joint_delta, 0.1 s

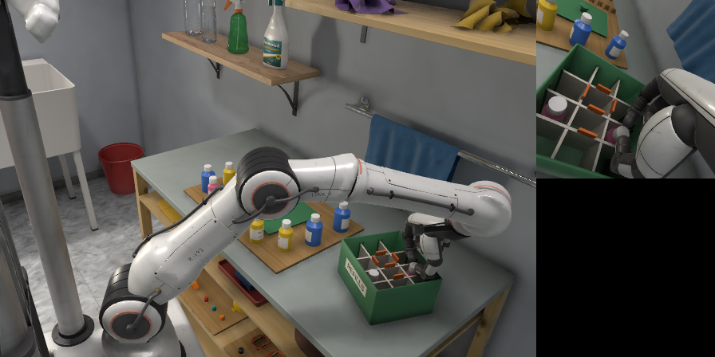R joints 23 37 67 9 96 -129, 690 -123 90, 0 1 -100, 36 93 1, 7, tips 24 46 155, 26 84 157, 9 64 89, -14 60 80, -31 60 72. Torso joints 343. Base. Camera -40 -658 787, 44 75 -50, 88 -48 4

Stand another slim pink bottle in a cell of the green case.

R500498497498505501504t500498500i499503500m500500500r500500500l501500500 B500500500
